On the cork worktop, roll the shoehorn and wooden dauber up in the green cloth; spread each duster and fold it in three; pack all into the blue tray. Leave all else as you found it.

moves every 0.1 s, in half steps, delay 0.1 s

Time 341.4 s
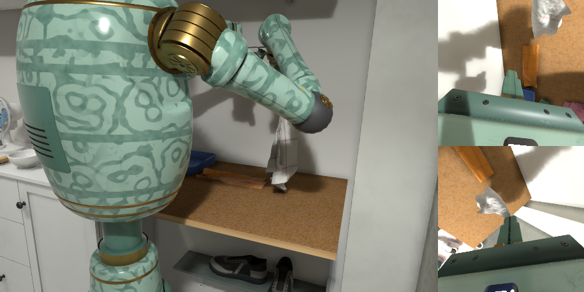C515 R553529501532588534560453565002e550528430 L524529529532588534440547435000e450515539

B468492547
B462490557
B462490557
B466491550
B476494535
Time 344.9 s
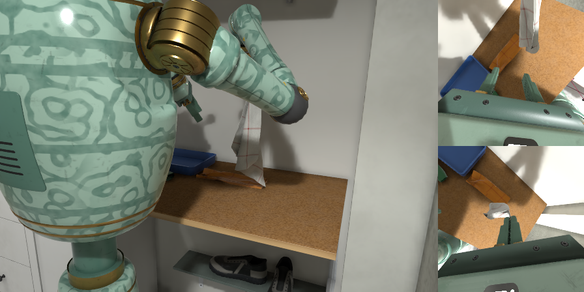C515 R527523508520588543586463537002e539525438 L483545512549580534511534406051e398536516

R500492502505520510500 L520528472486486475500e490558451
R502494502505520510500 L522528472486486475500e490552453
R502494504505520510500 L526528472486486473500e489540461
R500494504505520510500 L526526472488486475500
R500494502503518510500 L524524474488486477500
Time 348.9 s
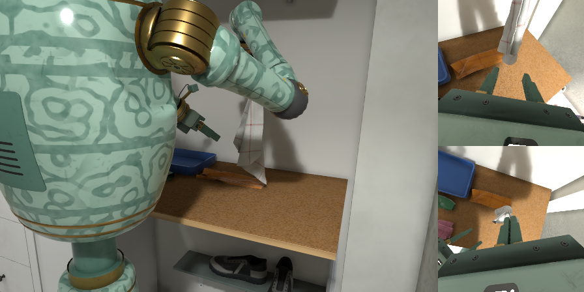C515 R528520509520588543597476503002e539522440 L495559499571562533542501409051e393556496

hold
hold
hold
hold
hold
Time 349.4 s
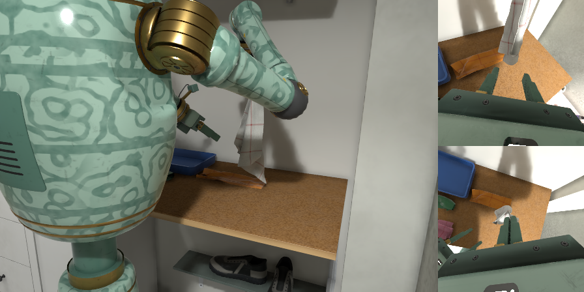C515 R528520509520588543597476503002e539522440 L495559499571562533542501409051e393556496

hold
hold
hold
L508504505500500498495
L519508510
L525512514500500498495
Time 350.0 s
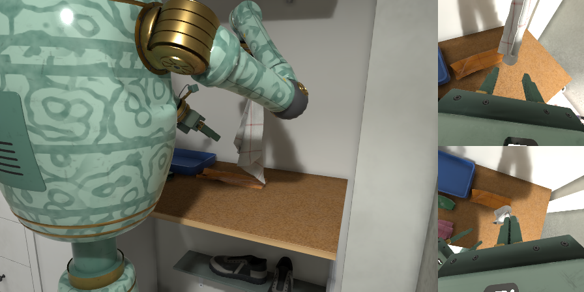C515 R527520509520588543597476503002e539522440 L496559499572561533542500409045e393556496

L529514514500500498500
L533514515502500498500
L533514515502500496500
L529514516
L527514514
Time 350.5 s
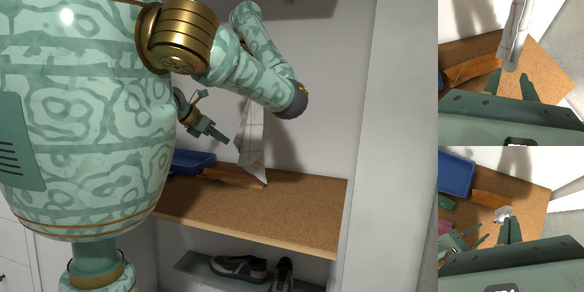C515 R528520509520588543597476503002e539522440 L504563503573559534542500409040e397555497

L523512512
L519510508
L517510507
L517510507
L517510507
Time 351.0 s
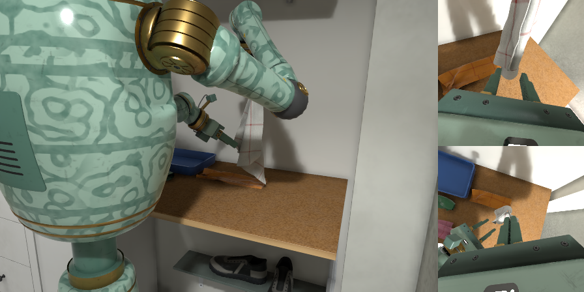C515 R528520509520588543597476503002e539522440 L510567507573559534542500409040e401553497

L515510507
L513508507e509492507
L510506505
L508504503
L508504501
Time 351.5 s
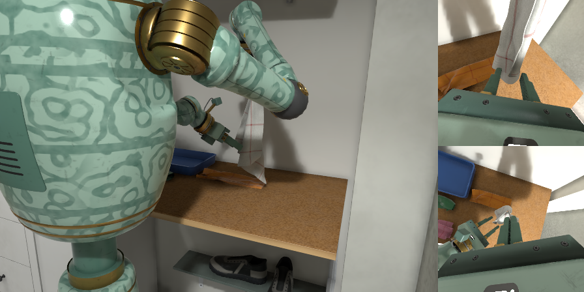C515 R528520510520588543597476503002e539522440 L514569509573559534542500409040e404551498

L504502502
hold
hold
hold
L498498496500500500494
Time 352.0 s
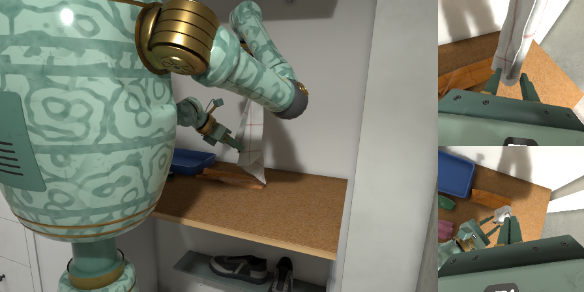C515 R528520510520588543597476503002e539522440 L515570509573559534542500409040e405551498

L495498494
L494498495500500500494
L494498495
L496500496500500500494
hold
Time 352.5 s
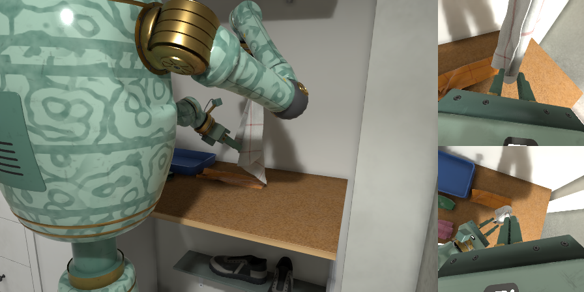C515 R527520510520588543597476503002e539522440 L514570508573559534542500409022e404552498

L500500500500500500494
hold
L500498498500500500494
hold
L500498498500500500497
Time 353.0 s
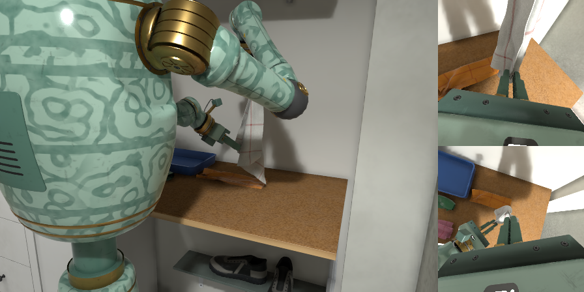C515 R528520510520588543597476503002e539522440 L514570508573559534542500409009e404552498

hold
L500500500502500500497
hold
hold
hold
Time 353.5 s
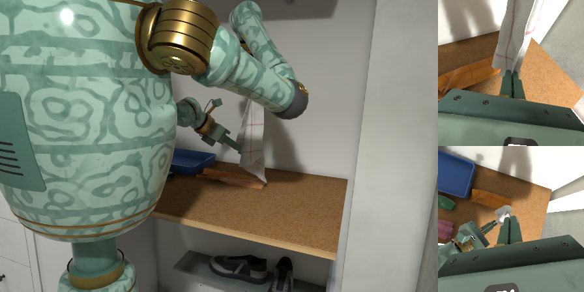C515 R528520509520588543597476503002e539522440 L514570508573559534542501409002e404552497

hold
L498498500500500500504
hold
hold
R500500500500498500500 L492496503500502502500
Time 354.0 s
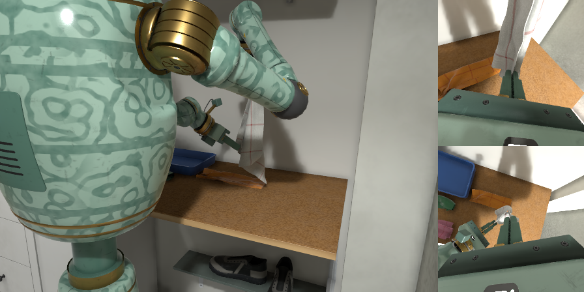C515 R528520510520588543597476503002e539522440 L514570508573559534542501409002e404552498

R500504500498492496500 L481492508501504506500
R498506498497488494500 L469486515501508510500
R498508498497486492500 L464484519503510512500
R500508500497484492500 L460480522503510514500
R500510500497484492500 L460480522503510516500
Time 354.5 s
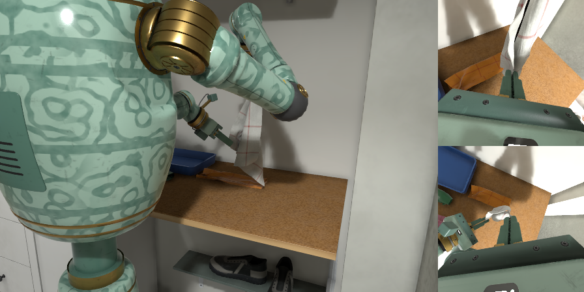C515 R527522509520588543595472513002e539523439 L507567511571564531536505407002e400550502

R500510500495482492500 L460480522503512516500
R500510498495482490500 L460478522504512518500e479468538
R500510498495480490500 L462476521508512517500
R498510500495478490500 L464474521510512519500
R500510500495478488500e505502494 L466470523512512521500
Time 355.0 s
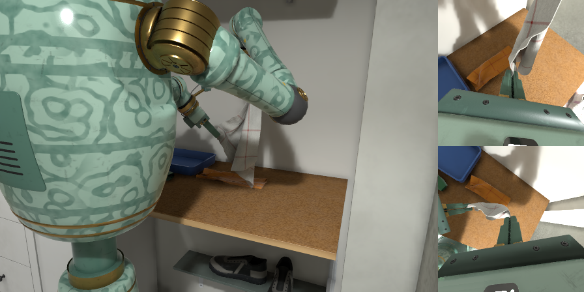C515 R528525510519588542589466531002e539525438 L496561517563573527524514404002e394543511

R498510500495476486500e505500494 L466466525514514521500
R500510500495474486500e503504492 L466464525518516523500
R498512500495474488500e501506494 L468464525518516523500
R498512500495476488500e500508496 L472466523518514523500
R500510502495476488500e494510499 L476466522518514523500
